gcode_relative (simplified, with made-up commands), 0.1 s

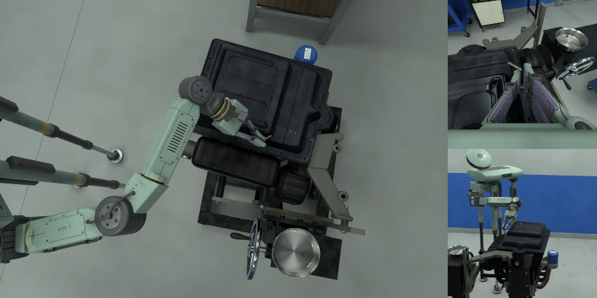R 388 734 1025, 72 36 -59, 45 -89 0, 4. Camera 476 552 1885, -14 9 -99, 56 83 0

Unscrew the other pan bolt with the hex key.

G91 G1 X0.6 Y-0.6 Z0.0 A-0.4 B-0.1 C6.0 S0.0
